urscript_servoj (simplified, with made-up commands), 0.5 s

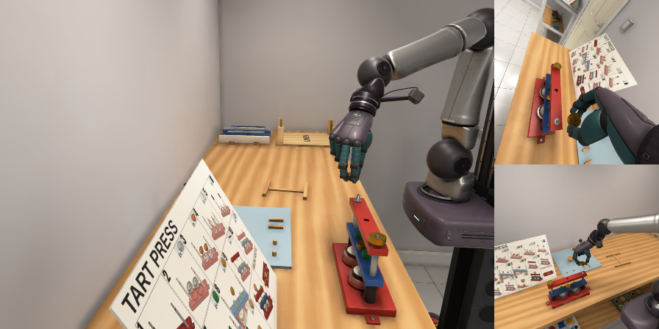R joints -14 -4 15 111 27 43 -45, 375 262 202, 1 0 -100, 51 86 0, 21, tips 15 27 124, 24 62 125, 6 64 125, -10 42 56, -22 42 51. Torso joints 566. Base. Camera 540 1051 488, 8 -94 -32, -100 -9 0
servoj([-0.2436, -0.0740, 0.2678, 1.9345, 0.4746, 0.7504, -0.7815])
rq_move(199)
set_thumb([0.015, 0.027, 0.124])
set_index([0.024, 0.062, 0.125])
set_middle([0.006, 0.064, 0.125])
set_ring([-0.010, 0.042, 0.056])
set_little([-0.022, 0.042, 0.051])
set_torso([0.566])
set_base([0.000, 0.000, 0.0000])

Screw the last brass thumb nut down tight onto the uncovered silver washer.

servoj([-0.2641, -0.0596, 0.2670, 1.9843, 0.5423, 0.7271, -0.8960])
rq_move(238)
set_thumb([0.015, 0.037, 0.122])
set_index([0.023, 0.058, 0.124])
set_middle([0.006, 0.058, 0.123])
set_ring([-0.011, 0.043, 0.056])
set_little([-0.021, 0.041, 0.051])
set_base([0.000, 0.000, 0.0002])
